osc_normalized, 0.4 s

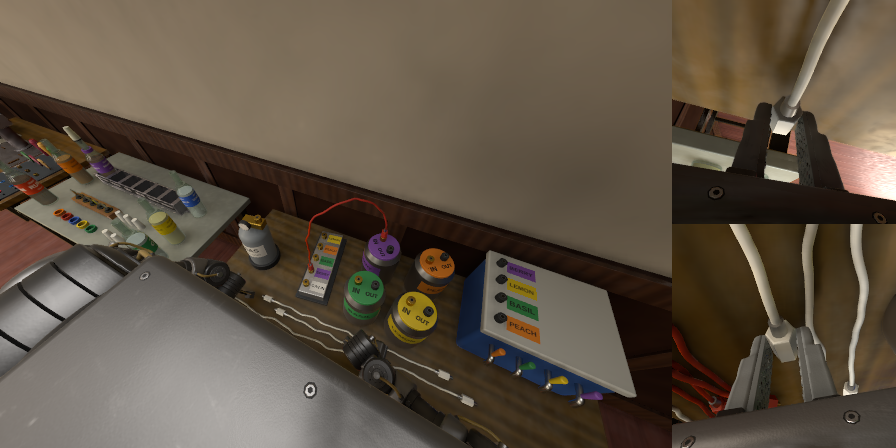R 275 -52 753, 9 -43 -90, 99 8 6, 21. L 224 602 761, -1 59 -81, -99 -9 -5, 21. Base. Camera 118 38 1610, 56 30 -77, 47 -88 0

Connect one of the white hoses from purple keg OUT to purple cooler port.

[0.104, -0.166, 0.345, 0.356, -0.261, -0.102, 1.00, 0.216, -0.242, 0.456, -0.344, -0.214, 0.040, 1.00, 0.000, 0.000, 0.000]
